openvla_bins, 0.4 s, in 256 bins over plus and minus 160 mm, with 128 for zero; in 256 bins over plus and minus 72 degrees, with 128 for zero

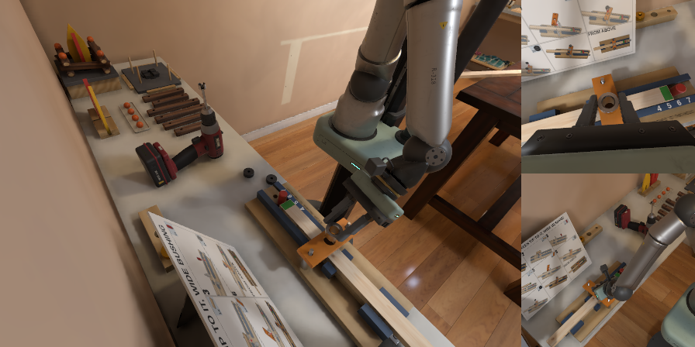R 159 114 551, -66 69 31, -42 -68 61, 35. Base. Camera 588, 8 -70 -71

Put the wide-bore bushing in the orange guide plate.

127 133 132 128 128 128 0 128 128 128
